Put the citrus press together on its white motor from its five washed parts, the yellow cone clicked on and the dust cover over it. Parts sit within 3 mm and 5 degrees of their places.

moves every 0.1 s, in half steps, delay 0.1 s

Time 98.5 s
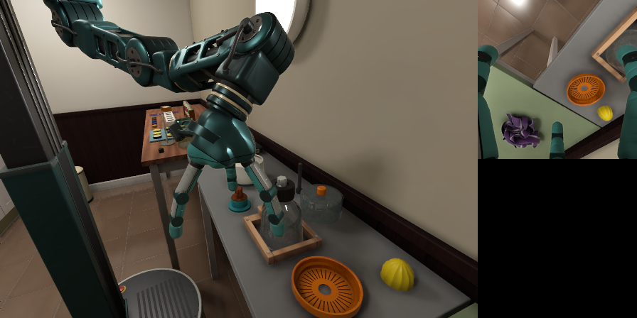C522 R491547325500600500588500547148t500416653i573542653m427542653e455490375

hold
R508500509500494500500t500506500i495497500m505497500
R521498524501486501500t500512500i490494500m510494500
R533498538503480503500t500511500i490494500m510494500
R538498542502478504500t500509500i491495500m509495500
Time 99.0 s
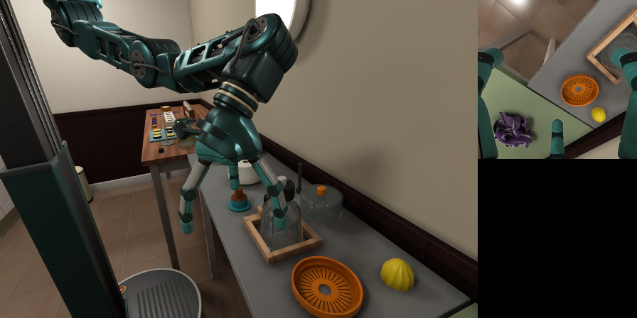C522 R494547329499600501585500553134t500425653i565538653m435538653e456491377

R540500546500474503500t500506500i491495500m509495500
R541500547501472501500t500505500i491495500m509495500
R541500550501470501500t500505500i491495500m509495500
R543498551501468501500t500507500i491495500m509495500
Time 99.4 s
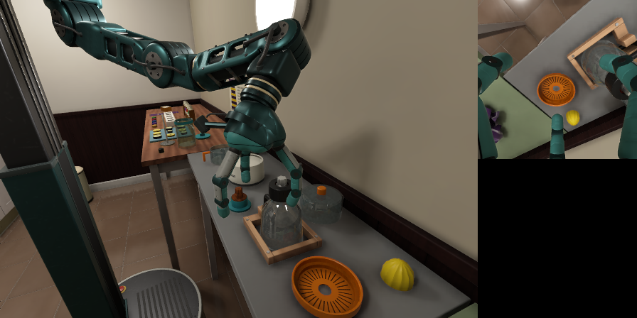C522 R503547339497600502573501569112t500433653i555532653m445532653e460492384

R543500554500466503500t500508500i491495500m509495500
R544498555499466501500t500508500i490494500m510494500
R543500557499466501500t500508500i490494500m510494500
R543500557500464500500t500508500i490494500m510494500
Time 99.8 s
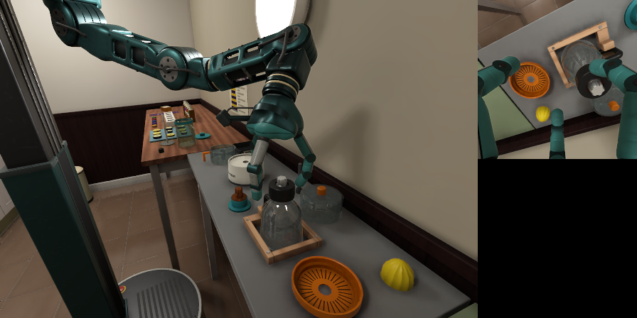C522 R512547350495600500553502585089t500442653i544525653m456525653e464494392

R542500558500464500500t500508500i490494500m510494500
R542500558500464500500t500509500i489494500m511494500
R542502558499464501500t500512500i489494500m511494500
R539504561499464501500t500512500i489494500m511494500
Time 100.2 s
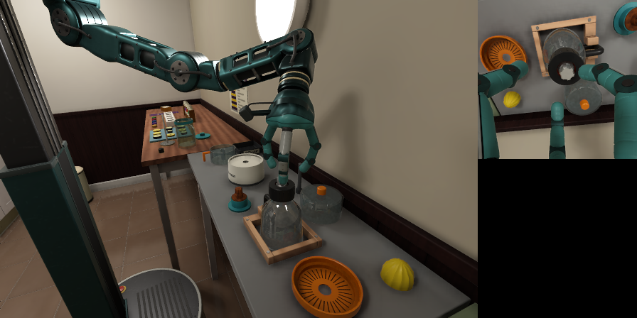C522 R521547363494600498527503596063t500453653i532518653m468518653e467497401

R536506562499466499500t500513500i495497500m505497500
R533508562501466499500t500513499i496498499m504498499
R532510563501466499500t500504499i494496498m506496498
R529512563501468499500t500512495i481489491m519489491
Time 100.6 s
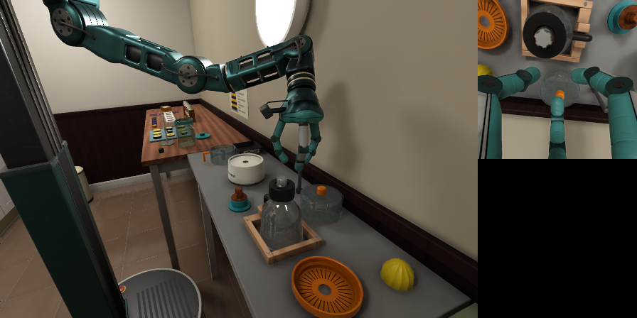C522 R529548377495600497501503600041t500469653i524514653m476514653e468499409

R525516565501470499500t500504500i500500501m500500501
R524516564503472500500t500508499i494497498m506497498
R522518562504472498500t500513496i490494494m510494494
R519520563503472497500t500498501i506504502m494504502
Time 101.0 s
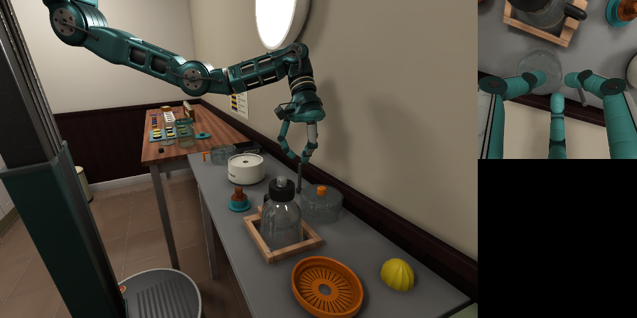C522 R535552391496600497478502598023t500477651i515509650m485509650e468501417

R518522561503474497500
R516520560503476497500
R513522557504478498500
R512522553504478498500
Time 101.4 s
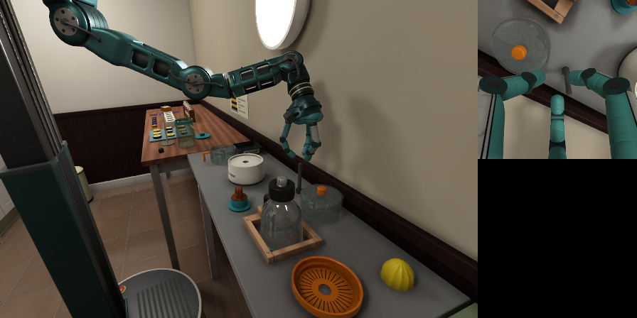C522 R539556404498600498460501592034t500474652i521512652m479512652e467505423

R509522548503480497500
R507522544501482496500
R503518530501488499500
R501508514
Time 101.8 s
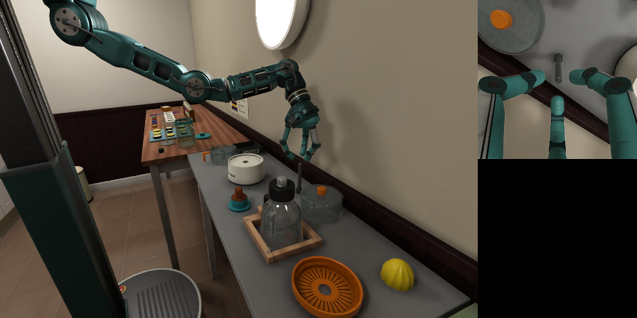C522 R541561414500600500447500585036t500473652i522513652m478513652e466508428

hold
hold
hold
R500504500i499500500m501500500
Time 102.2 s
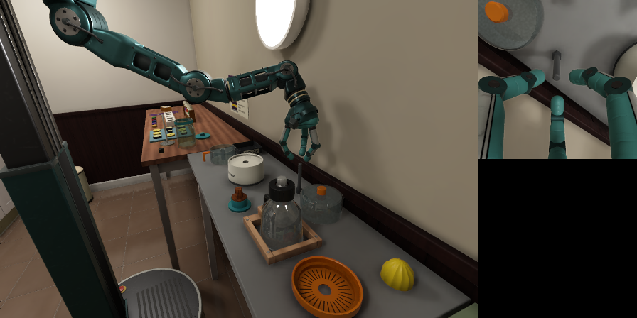C522 R541562415500600500446500584036t500473652i522513652m478513652e465508429

R501520501t500505500i495497500m505497500
R503538503t500511500i490494500m510494500
R501542501t500511500i489494500m511494500
R500536500t500509500i496498499m504498499
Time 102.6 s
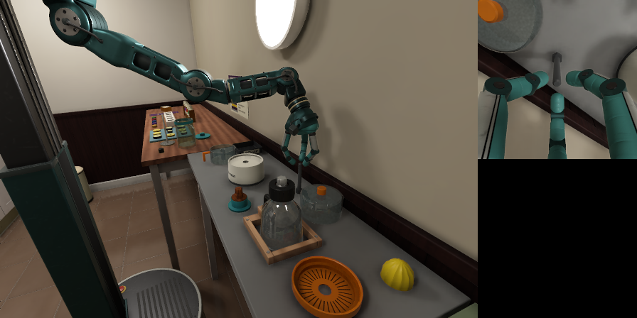C522 R541567416500600500446500584022t500481652i517510653m483510653e466507429

R500524500t500508497i489494494m511494494
R500510500t500501500i498499500m502499500
R500502500t500502499i497498499m503498499
Rt500513494i485492491m515491491
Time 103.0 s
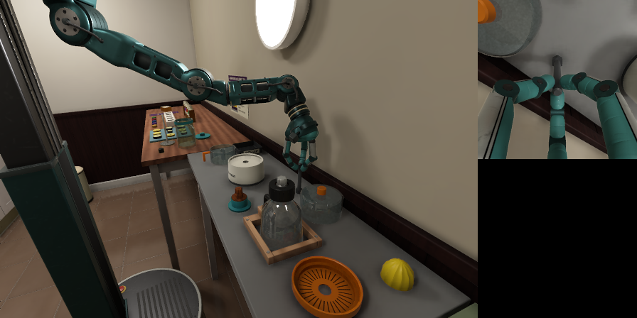C522 R541571416500600500446500584010t500487652i511506652m489507652e466506429

Rt500523486i474485479m527485479
Rt500523485i473484477m528484477
Rt500521487i475485480m526485479
Rt500520488i476486481m525485480
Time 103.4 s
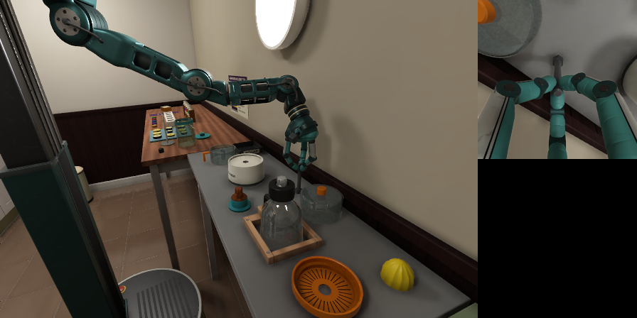C522 R541572415500600500446500584005t500489651i509505650m490506650e466507429

R500496500i475485481m526485480
R499484501
R495470503
R477456517500496500500
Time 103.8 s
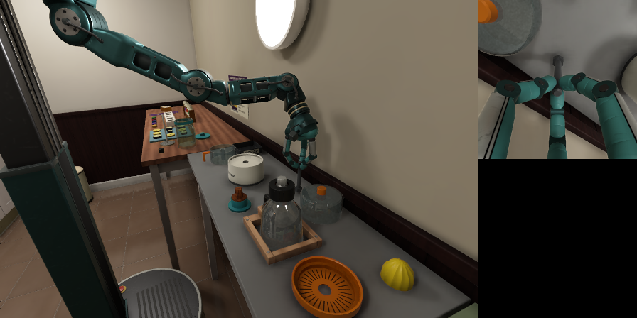C522 R541569416500600500446500584006t500489651i509505650m490506650e466507429

R457448531500490500500
R436448545500486500500
R425450554500486500500
R420454557499484501500
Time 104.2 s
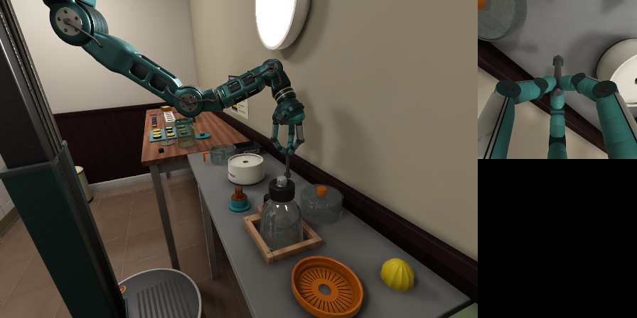C522 R531558423501600500440501580006t500489651i509505650m490506650e458518431

R419460559500484503500i476486482
R417464560500484503500
R416468562500484503500
R420482557500484503500
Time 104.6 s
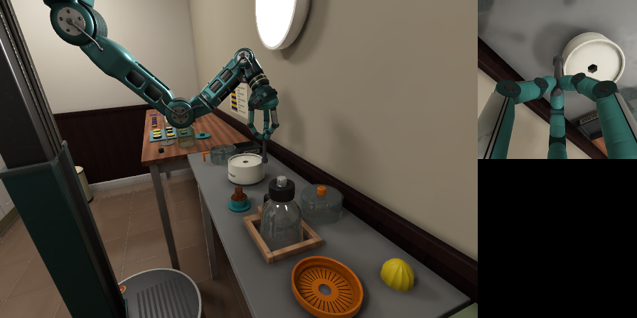C522 R513550436501600500431501572006t500489651i509505650m490506650e447528437

R427496553500486503500
R448514537500490503500
R471526520
R491522508501498501500
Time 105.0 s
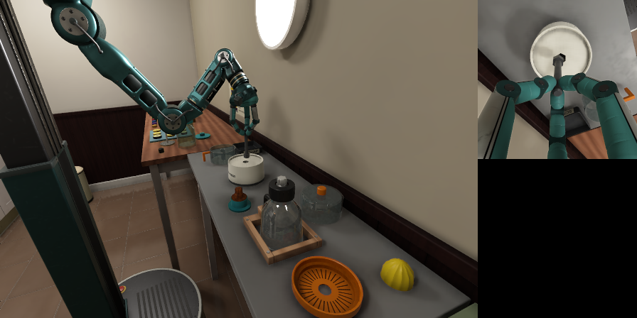C522 R499550445500600500425501566006t500489651i509505650m490506650e438534441

R499508501
hold
hold
R499504501499488499500
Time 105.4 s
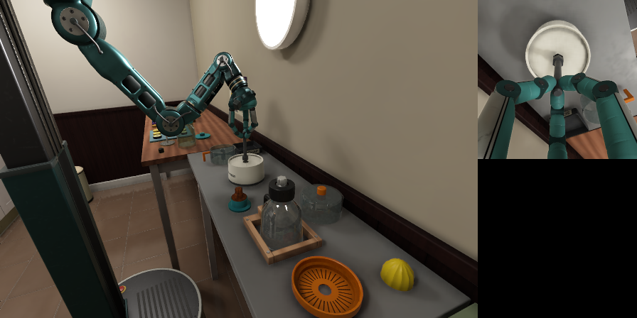C522 R499552446500600500425500566006t500489651i509505650m490506650e436536441

R497510503500478497500
R497512503500484497500
R500512500
R500518500
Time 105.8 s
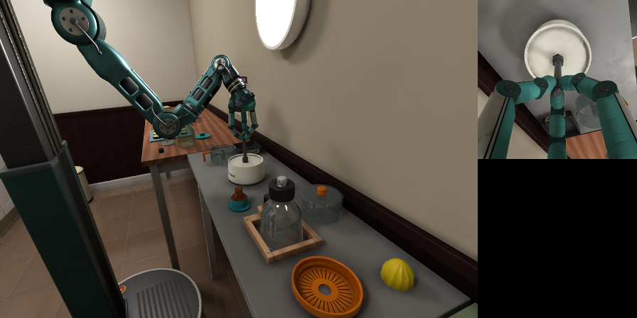C522 R498554446502600500418501557006t500489651i509505650m490506650e434537440

R500522500
R500526500
R500528500
R500518500
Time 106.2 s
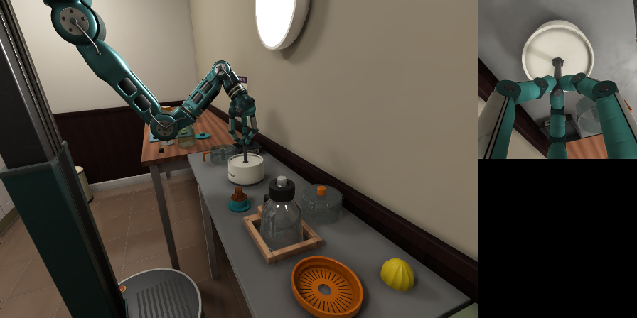C522 R498558446502600500418502557005t500489651i509505650m490506650e432539440

hold
hold
R500508500t500515491i481489487m520488486
R499502501t500505497i493496496m507495496
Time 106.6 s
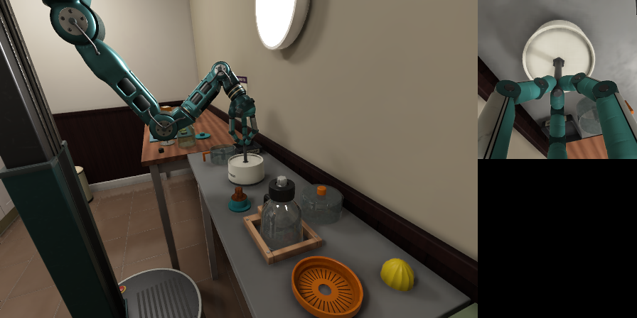C522 R498558446502600500418502557005t500489651i509505650m490506650e431539440

R500500500t500499500i501500500m499500500
R500498500t500499500
R500480500t500499500i501501500m499501500
R499460501t500498500i501501500m499501500
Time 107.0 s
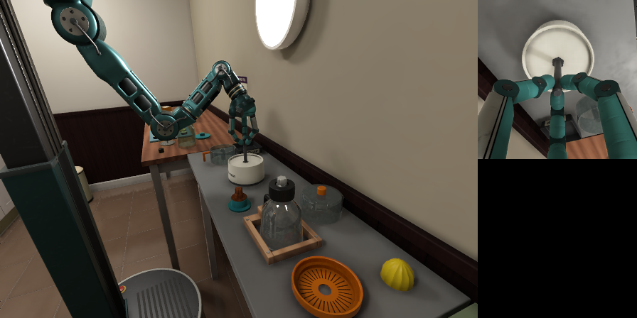C522 R498558446501600500418501557010t500487651i511507651m488507651e432539440

R495450509500496500500t500494500i505503500m495503500
R489454522500492500500t500487501i511507501m489506501
R477476544499488501500t500485501i513508501m487507501
R466500566499484501500i510506501m490506501
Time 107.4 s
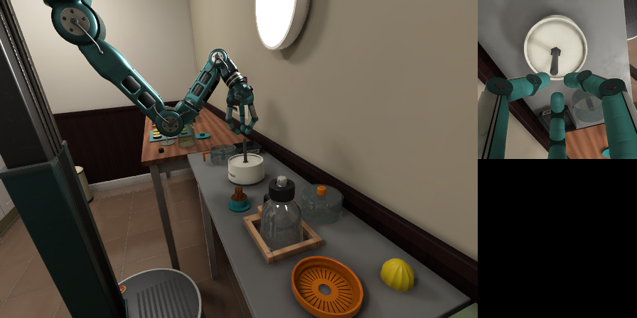C522 R497548450502600500416502554027t500478652i518510651m482511651e435536442

R458524580500482503500
R457538585501484501500i503502501
R457546585500484500500t500499500
R457548582500482500500
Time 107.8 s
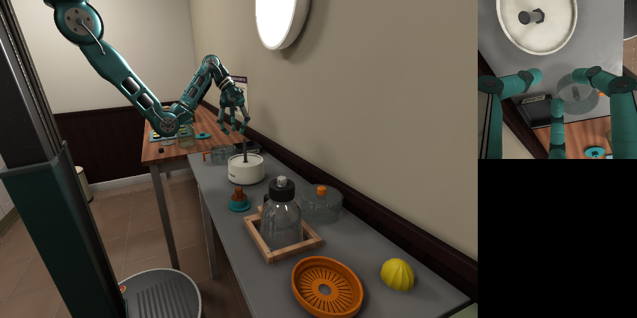C522 R488554467501600500410501543044t500470652i526515652m474515652e429538448

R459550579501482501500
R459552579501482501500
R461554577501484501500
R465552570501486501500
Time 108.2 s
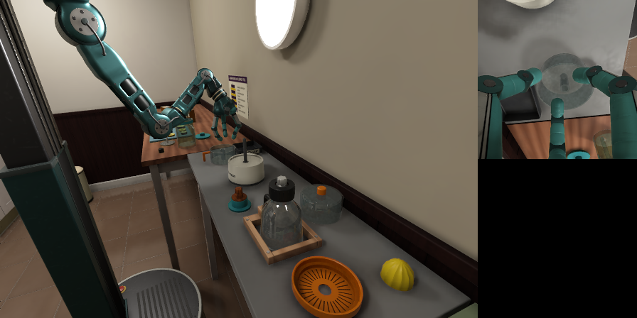C522 R478565485500600499405500530044t500469652i526515652m474515652e420541452

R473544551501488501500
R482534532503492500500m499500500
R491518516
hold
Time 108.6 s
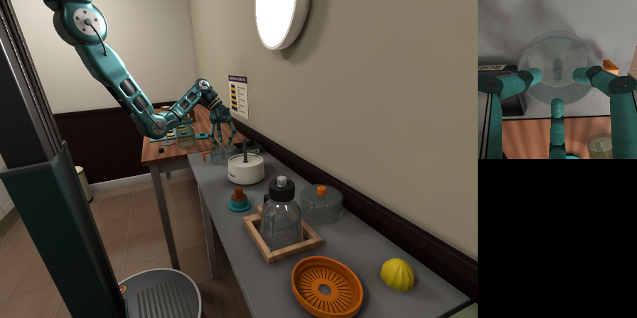C522 R473574495500600500403500523045t500469652i526515652m474515652e416542453

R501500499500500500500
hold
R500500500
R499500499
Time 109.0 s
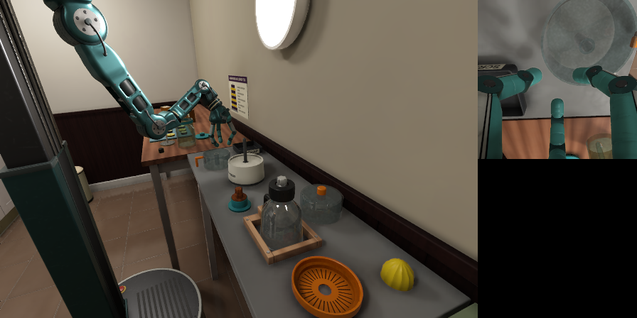C522 R473574495500600500403500523045t500469652i526515652m473515652e416542453

R494500486500498500500
R487502472500496500500
R481504459500496500500
R477502450500496500500
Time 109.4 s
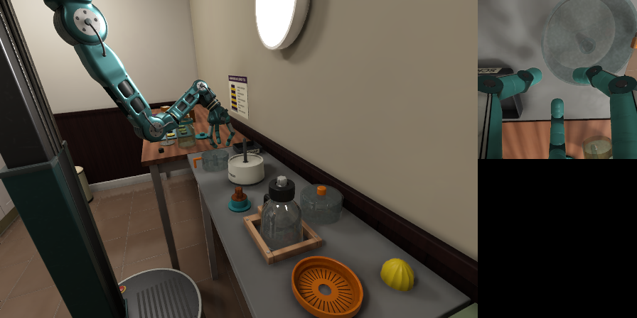C522 R471575491500600500402500521045t500469652i526515652m473515652e414543451

R479502455500496500500
R485502465499496501500
R493502483
R498502496
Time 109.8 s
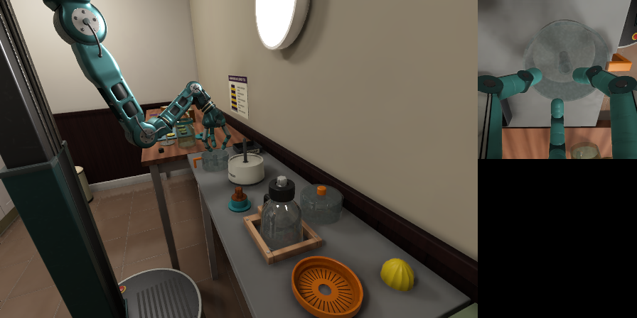C522 R467575482500600500402500518045t500469652i527515652m473515652e409546444

hold
hold
R495500488500496497500
R489500477500494497500
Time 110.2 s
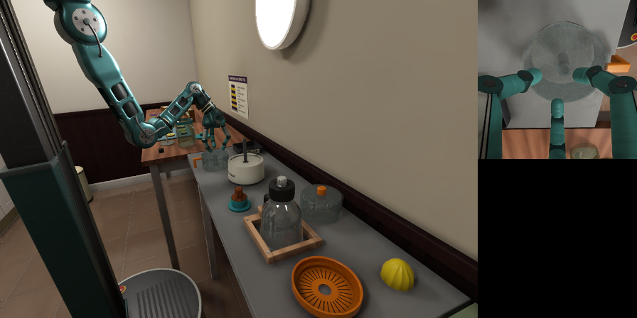C522 R467575482500600500402500518045t500469652i526515652m473515652e408546443

R490500481500496500500
hold
hold
hold
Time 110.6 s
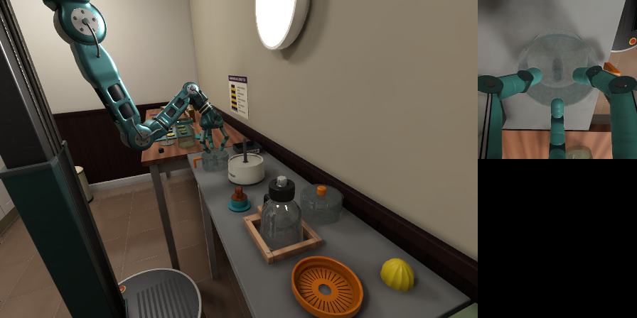C522 R466575479500600500401500515045t500469652i526515652m473515652e406547440

hold
R499516499t500502500i498499500m502499500
R500534497t500508500i493496500m507496500
R501538499t500511500i490494500m510494500
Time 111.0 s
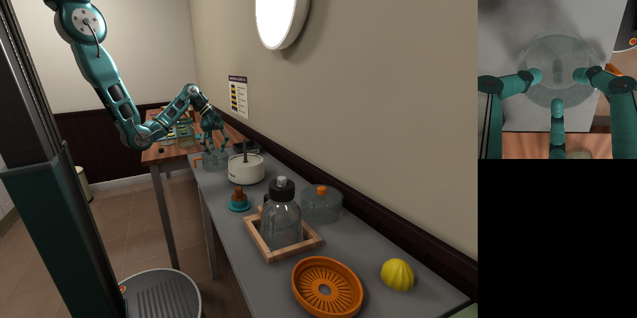C522 R466578479500600500401500515043t500470652i526515652m474515652e406547440

R500530500t500511500i489494500m510494500
R500518500t500503499i495497498m504498498
R500508500t500513494i483490491m516491491
Rt500503500i498499500m503498500
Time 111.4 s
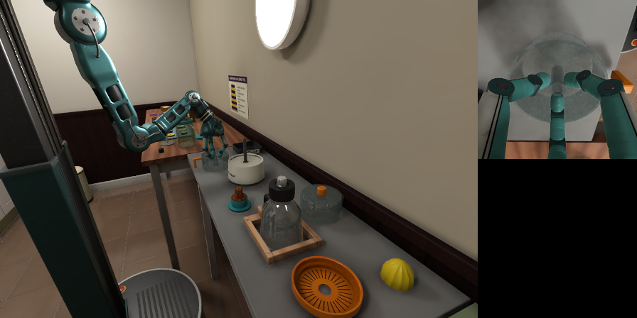C522 R466583479500600500401500515021t500481652i515509652m483510651e404548438

Rt500508497i489494495m511494495
Rt500519490i476486483m524486484
Rt500527483i467481472m533481473
Rt500524485i470483476m531482476
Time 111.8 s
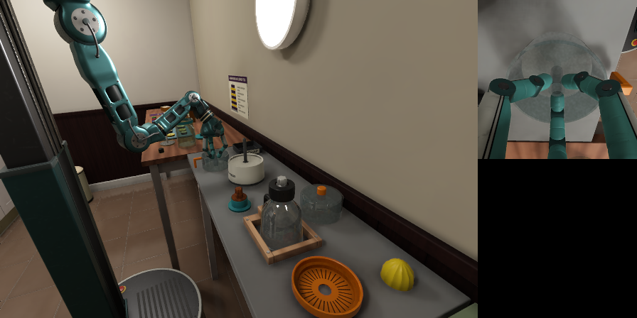C522 R466583479500600500401500515015t500484651i512507650m485508651e404548438

Rt500522486i473485479m530483477
R500496500t500521487i474485480m529483479
R500484500i474486481m528484479
R500464500m529483479
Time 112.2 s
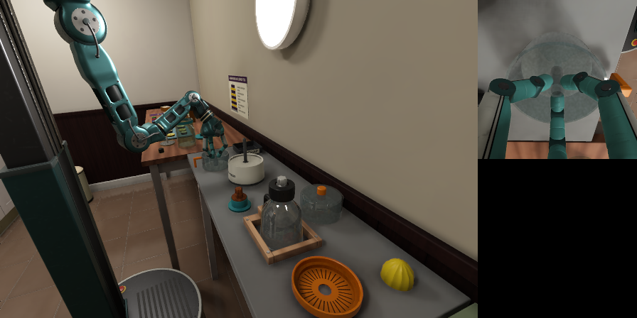C522 R466583479500600500401500515014t500485650i511507650m485509651e404548438

R504436496
R511412491
R520402480
R529402470500502500500
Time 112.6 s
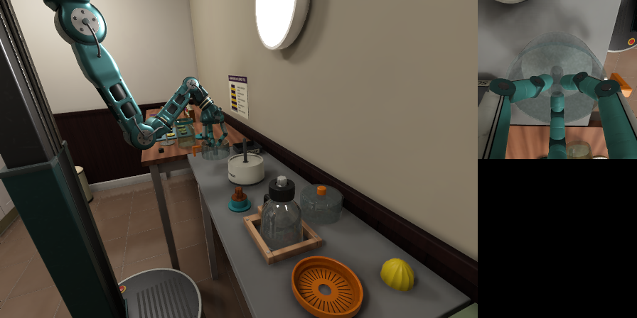C522 R467567477501600500401501515014t500485650i511507650m485509651e408547442

R540406461
R548414452500502497500
R555424441501502496500
R560434435500502494500t500521488i474486481m529483478
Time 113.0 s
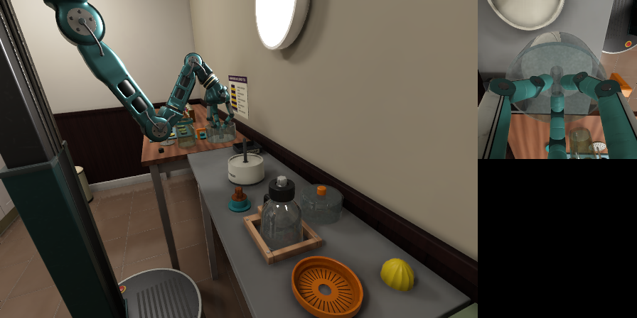C522 R477548468502600501401502517014t500485650i511507650m485509651e421542447

R565444432
R568454432497502497500
R566474435499502501500i474487482
R556494446i474487482m529483478
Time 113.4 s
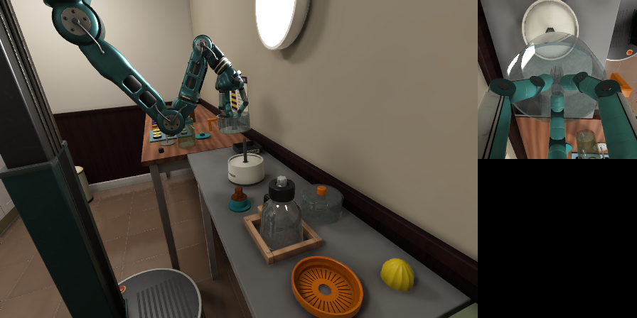C522 R491536453504600500402504518014t500485651i511507650m485509651e435535444

R539518465500500506500i474487482
R522532482500500506500i474487482m529483478
R508522494t500520488i475487482
Ri475487482
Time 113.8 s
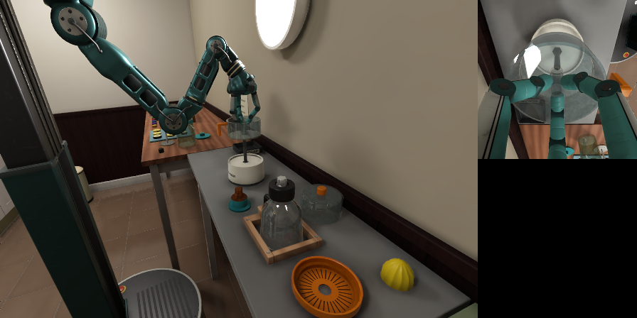C522 R498541446500600500402500518014t500485651i512507650m485509651e440533439

R499500501i475487482
Ri475487482m529483478
Ri474487482m529482478
R499504499501500501500i474487482m529482478
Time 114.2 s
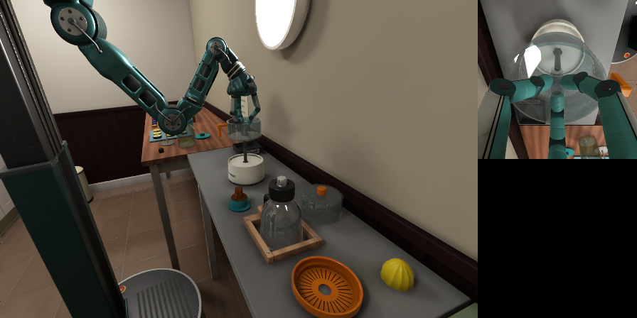C522 R498541446500600500402500518014t500485650i512507650m485509651e440534439

R497510497503500503500t499520488i474488482m529482478
R497516497t499520488i474488482m529482478
R499522499t499520488i474488482m529482478
R500538500t499520488i474488482m529482478
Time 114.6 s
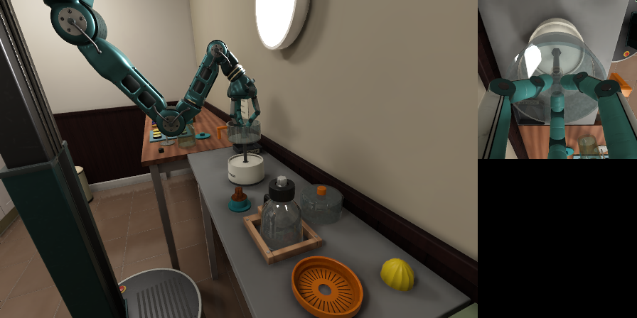C522 R498544446499600502402499518014t500485650i512507650m485509651e439535438

R500554500t499520488i474488482m529482478
R499564501t499520488i474488482m529482477
R499566501t499520488i474488482m529482477
R500556500501500499500t499520488i474488482m529482477
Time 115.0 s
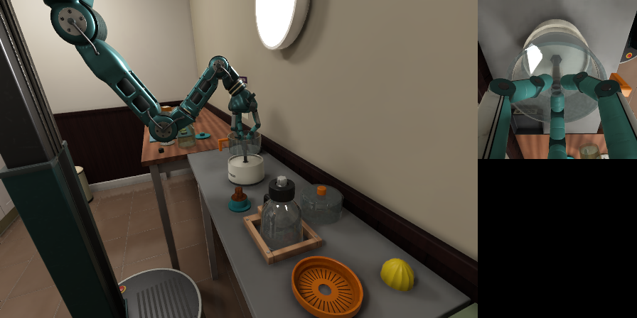C522 R498556446499600501402499518014t500485650i512507650m485509651e432539436

R500540500t499520488i474488482m529482477
R500526500t499520488i474488482m529482477
R500516500t499520488i474488482m529482477
R500510500t499520488i474488482m529482477
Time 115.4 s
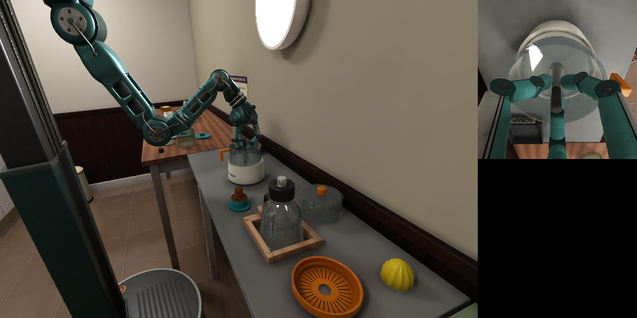C522 R498565446499600502402499518014t500485650i512507650m485508651e427542435

R500510500t499520488i474488482m529482477
Rt499520488i474488482m529482477
Rt499520488i474489482m529482477
Rt499521488i474488482m529482477
Rt499521488i474488482m529481477
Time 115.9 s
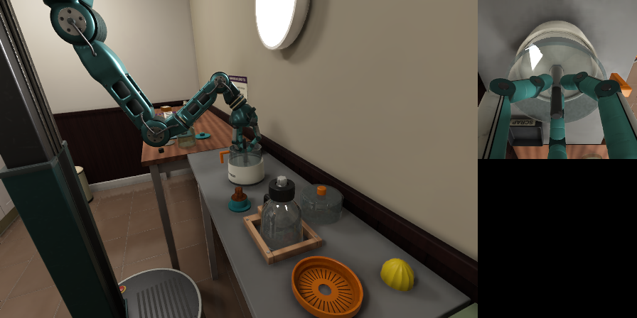C522 R498566446500600502402499518014t500485650i512507650m485508651e426542435

Rt499516491i480491487m523485483
Rt500505498i493497497m509495496
Rt500499500i501500500m499500500
Rt500499500
Rt500499500i501501500m499501500
hold
R500502500
Rt500500499
Ri500500499
Rm500500499
hold
R500496500t500497500i502501500m498501499
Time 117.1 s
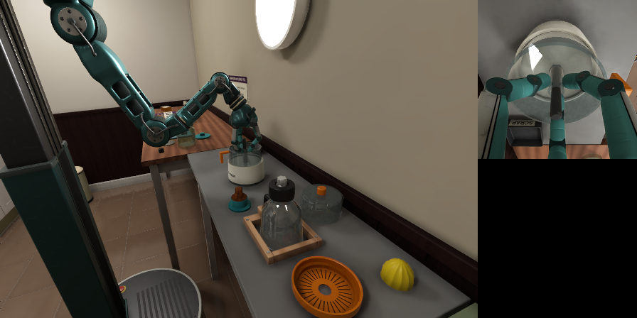C522 R498566446500600502402499518020t500482650i514508650m483510651e426542435

R500478500t500488501i510506502m491505501
R500454500t500482502i516509502m486508502
R500432500t500480502i519511502m483510502
R504422501t500481501i519511501m483510501
